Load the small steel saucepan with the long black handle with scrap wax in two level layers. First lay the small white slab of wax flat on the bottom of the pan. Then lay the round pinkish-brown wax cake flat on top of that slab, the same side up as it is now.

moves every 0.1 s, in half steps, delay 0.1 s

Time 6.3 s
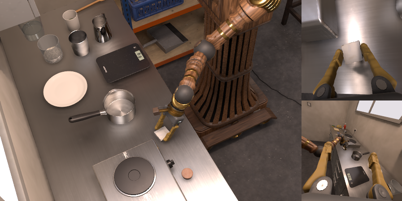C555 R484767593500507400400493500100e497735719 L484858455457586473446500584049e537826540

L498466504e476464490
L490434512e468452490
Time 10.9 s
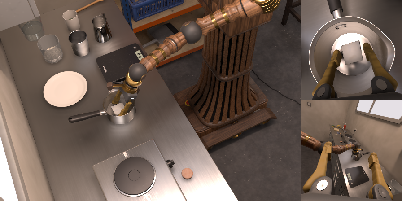C555 R484767593500507400400493500100e497735719 L438857486454586478458500591062e523807550

L512486494498496500500e506488450
Le508492446
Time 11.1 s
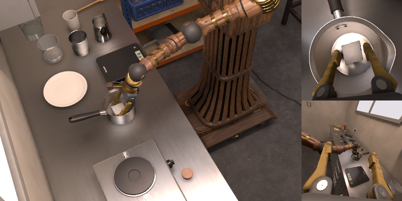C555 R484767593500507400400493500100e497735719 L437856486454586478457500590062e523808550

L514484494
L514472494
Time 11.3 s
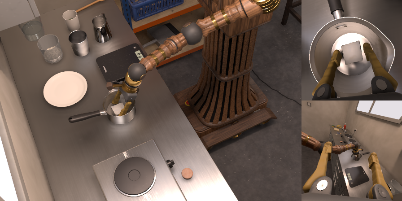C555 R484767593500507400400493500100e497735719 L438856486455586478457500590062e524809549

L516452496
L518418500498498502500
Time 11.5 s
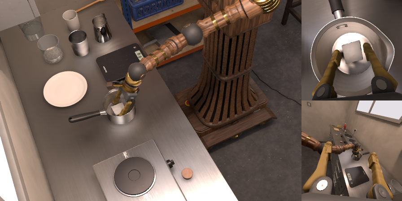C555 R484767592500507400400493500100e497735719 L438854486455586478457500590062e524809550

L524390500e486460480
L534372490e488458476
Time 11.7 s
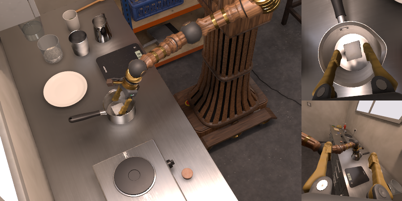C555 R484767593500507400400493500100e497735719 L439846487454586478457500590062e523807552

L548372474500494500500
L566390451500488500500
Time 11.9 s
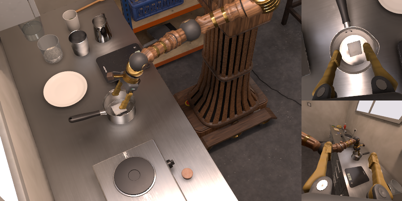C555 R484767593500507400400493500100e497735719 L442835485454586477456500590062e522805552

L579416433500482500500e492458460
L591450415500478500500
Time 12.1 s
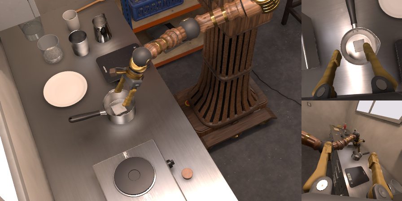C555 R484767593500507400400493500100e497735719 L448827480455586475452500588062e521803551

L597474407500476500500
L601490401500474500500
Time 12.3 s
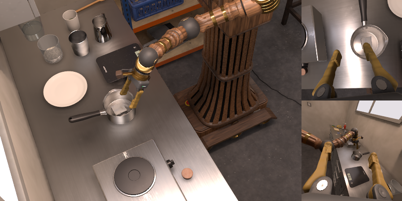C555 R484767593500507400400493500100e497735719 L456825472457586472446500584062e521802549

L601496399500474500500
L601498399500474500500
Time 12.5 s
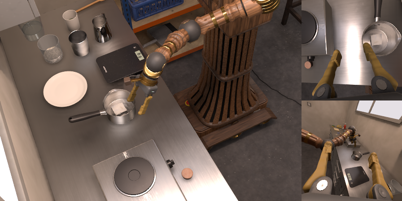C555 R484767593500507400400493500100e497735719 L465824463459586469439500580062e522802545

L601498399500474498500e523496418
L601496399498474498500e521486422
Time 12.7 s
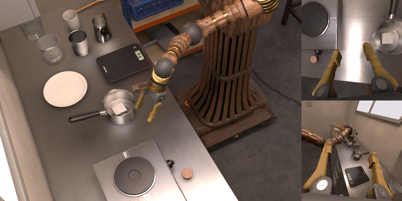C555 R484767593500507400400493500100e497735719 L473824454461586466434500575062e524802540

L601498399498476500500e521480424
L599500401500476500500
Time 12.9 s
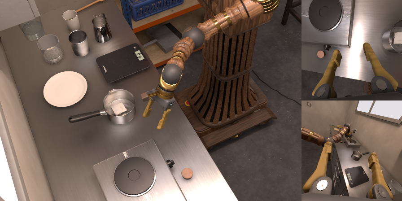C555 R484767592500507400400493500100e497735719 L481824445464586463428500570062e525801535

L599506403500474500500
L599518403500474500500
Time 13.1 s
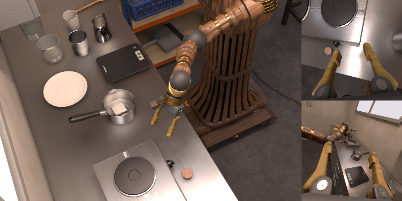C555 R484767593500507400400493500100e497735719 L489825437467586461423500564062e527800529

L595532405498474500500
L589550411498476500500
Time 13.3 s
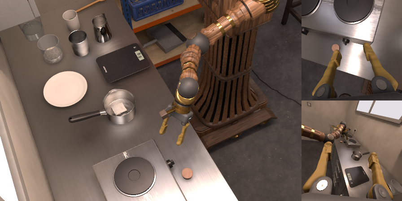C555 R484767593500507400400493500100e497735719 L499828426471586458418500557062e530800523

L579566421500480500500
L561578437500486500500e555522438
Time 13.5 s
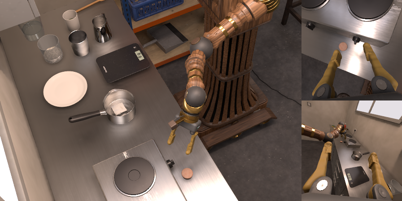C555 R484767593500507400400493500100e497735719 L504833420473586457415500553062e534801518

L546576458500490500500
L528562476
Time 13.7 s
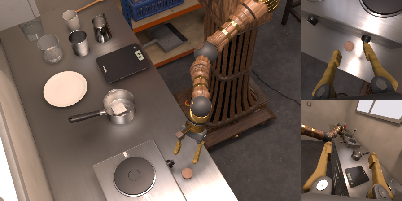C555 R484767592500507400400493500100e497735719 L508840416474586456413500550062e538804515

L516542490
L510520498
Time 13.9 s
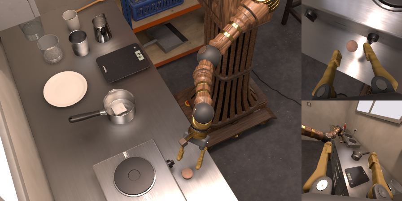C555 R484767592500507400400493500100e497735719 L510844414475586456413500549062e539806513

hold
hold
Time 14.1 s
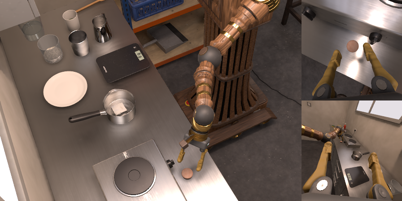C555 R484767593500507400400493500100e497735719 L510846414475586456413500549062e540807513

hold
hold
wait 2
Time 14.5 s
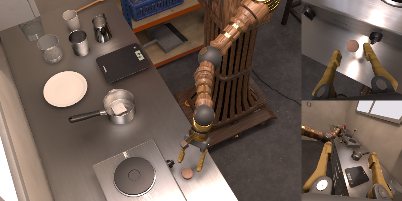C555 R484767593500507400400493500100e497735719 L510846414475586455413500549062e540807513

L502498504
hold
hold
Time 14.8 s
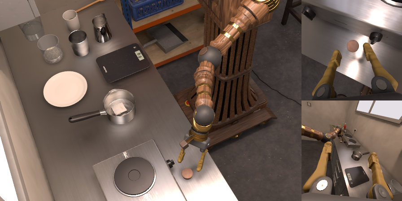C555 R484767593500507400400493500100e497735719 L510846414475586456413500549062e540807513

hold
L502506500
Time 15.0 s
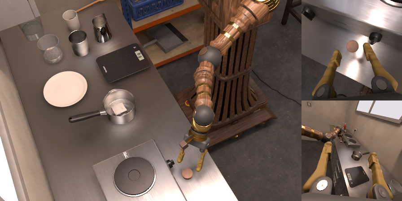C555 R484767593500507400400493500100e497735719 L510846414475586455413500549062e540807513

L498516496
L494534490
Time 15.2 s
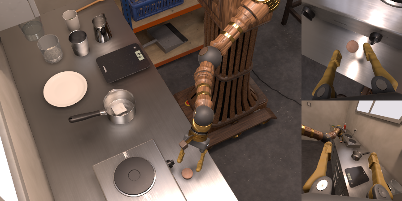C555 R484767593500507400400493500100e497735719 L509847413475586455413500549062e540806513

L494546486
L496548488
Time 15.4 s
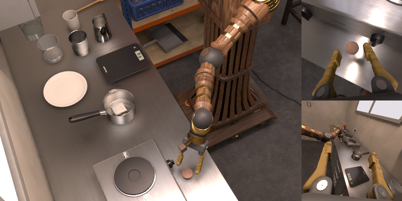C555 R484767593500507400400493500100e497735719 L508851411475586456413500549062e542806511

L498540492
L500528500
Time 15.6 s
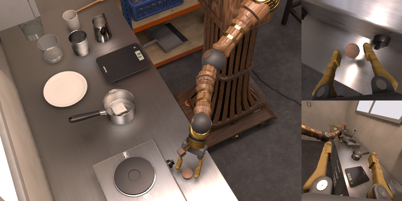C555 R484767592500507400400493500100e497735719 L507855410475586456413500549062e544807509

L504516504
L506508506
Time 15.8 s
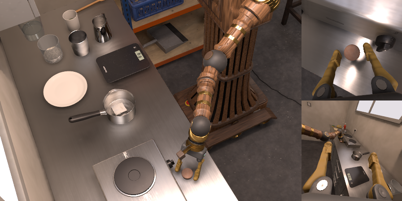C555 R484767593500507400400493500100e497735719 L507858409475586456413500549062e545807508

hold
hold
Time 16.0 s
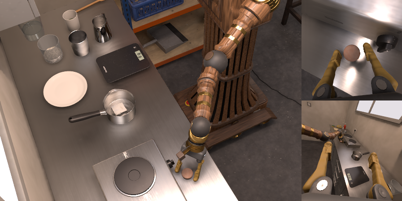C555 R484767593500507400400493500100e497735719 L507858409475586456413500549062e545807508

L506494510500500500475
L506494510
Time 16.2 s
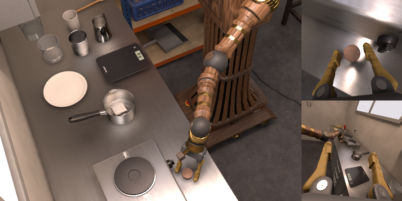C555 R484767593500507400400493500100e497735719 L507858409475586456413500549061e545807508

hold
hold
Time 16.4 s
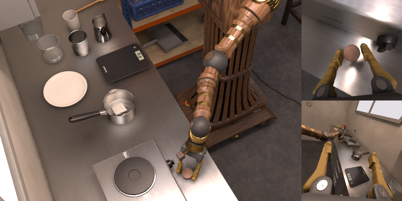C555 R484767593500507400400493500100e497735719 L507858409475586456413500549042e545807508

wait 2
L506492508
L506480510
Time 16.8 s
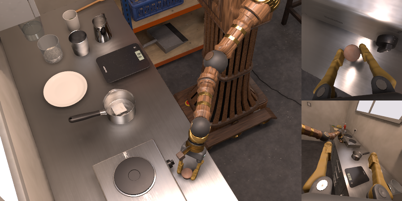C555 R484767593500507400400493500100e497735719 L507858409475586456413500549041e545807508

L504462512
L498430516498502500500
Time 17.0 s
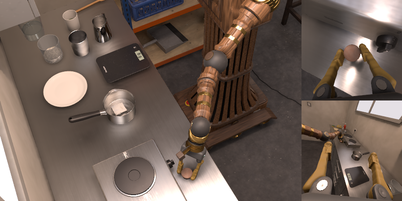C555 R484767592500507400400493500100e497735719 L507857409475586456413500549041e544806508

L492402520
L488382524500508500500
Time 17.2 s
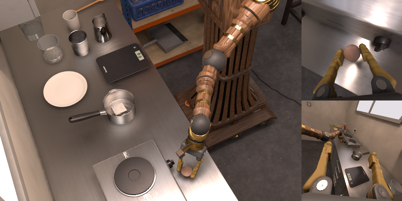C555 R484767592500507400400493500100e497735719 L506851410474586455413500550041e541804510

L482376530500512500500e482446492
L468386546500518500500
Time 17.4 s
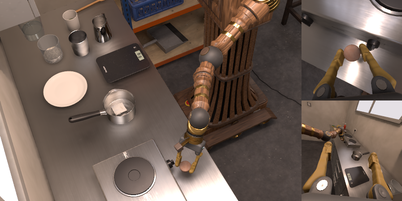C555 R484767593500507400400493500100e497735719 L504838413473586456415500552041e538800511

L453404564500520500500
L437432583500522500500
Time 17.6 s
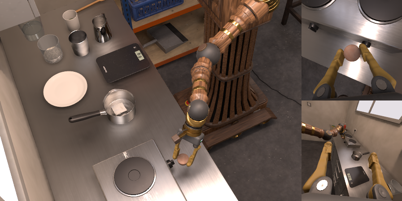C555 R484767592500507400400493500100e497735719 L501831416471586457417500556041e535798514

L425458593500524500500
L419480599500524500500
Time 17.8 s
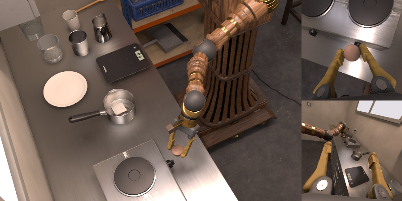C555 R484767593500507400400493500100e497735719 L495826423468585459421500561041e531797519

L417492603502524500500
L417498605502524500500
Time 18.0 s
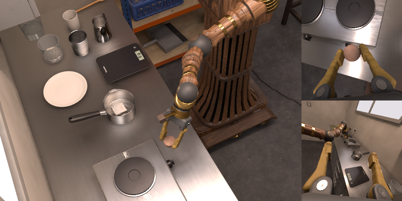C555 R484767592500507400400493500100e497735719 L488824431465585461426500567041e528797526

L417498605500524500500e478500544
L417498603500524500500e484500540
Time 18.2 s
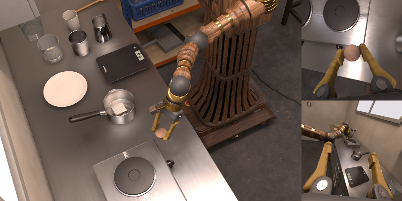C555 R484767593500507400400493500100e497735719 L478824442462586465432500573041e525798532

L419500603500524500500e486498536
L419500603500524500500e486492532
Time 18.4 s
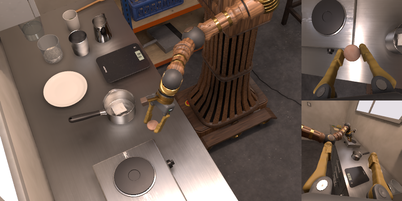C555 R484767593500507400400493500100e497735719 L472824449460586467436500577041e523798537

L419502605500524500500e488492532
L419506605500524500500
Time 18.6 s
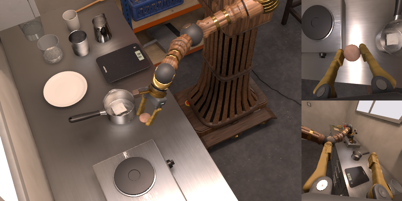C555 R484767592500507400400493500100e497735719 L465825457458586470442500581041e522799542

L421512603500524500500
L421522601500520500500
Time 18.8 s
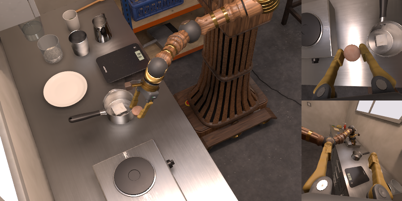C555 R484768593500507400400493500100e497735719 L457825466456586473448500585041e521798547

L425530597500518500500e502506500
L435540587e510520484
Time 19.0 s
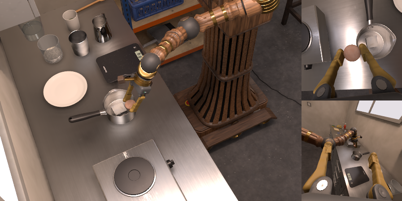C555 R484767593500507400400493500100e497735719 L448828477455586476454501589041e520799550

L451544570e510520476
L468540548e508510472
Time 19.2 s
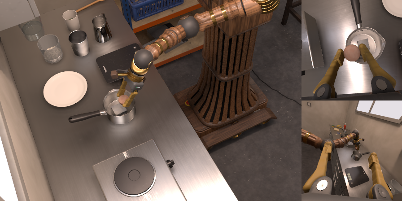C555 R484767593500507400400493500100e497735719 L444831482454586477456501590041e521802551

L482530532500502502500e504502468
L492514518
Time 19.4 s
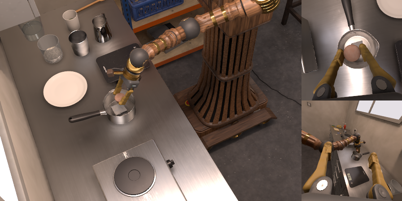C555 R484768593500507400400493500100e497735719 L440835486454586477456500590041e522804552

hold
hold
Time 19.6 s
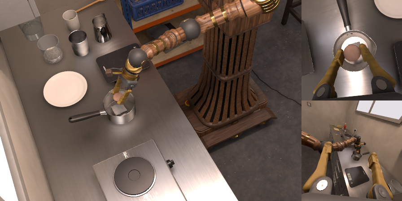C555 R484767593500507400400493500100e497735719 L440836487454586477457500590041e522805552

hold
L502512502
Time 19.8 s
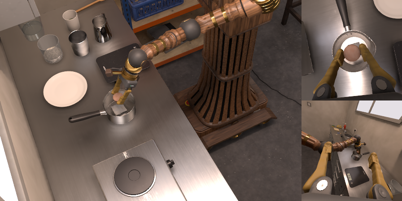C555 R484767593500507400400493500100e497735719 L440836487454586477457500590041e522805552

L498528500
L496550498e500482458
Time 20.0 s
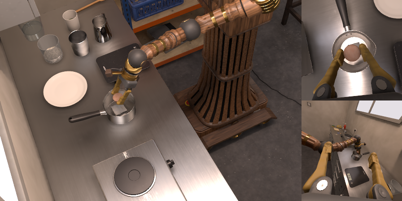C555 R484767593500507400400493500100e497735719 L439839487454586477457500590041e522805551

L498562496e502482458
L500560498e502480460
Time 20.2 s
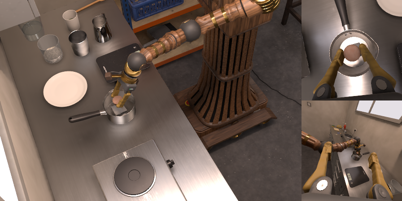C555 R484767593500507400400493500100e497735719 L438846486454586478457500590041e522805551

L504550500498498502500
L508532498498498502500
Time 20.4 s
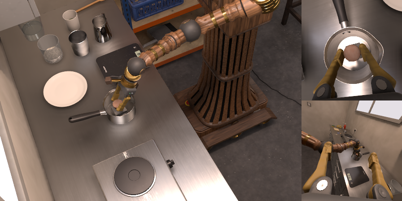C555 R484767593500507400400493500100e497735719 L437849486454586478457500590041e522805551

L510518498
L512504496
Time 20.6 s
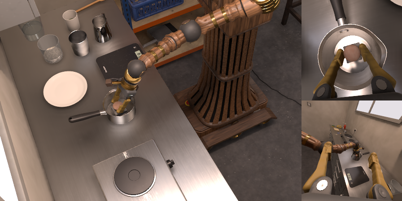C555 R484767593500507400400493500100e497735719 L437852486453586478457500590041e523806551

hold
hold
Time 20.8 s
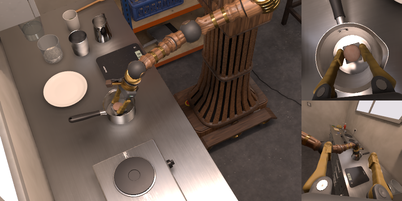C555 R484767593500507400400493500100e497735719 L437853487453586478457500590041e523806551

L512494494498498500517
hold
hold
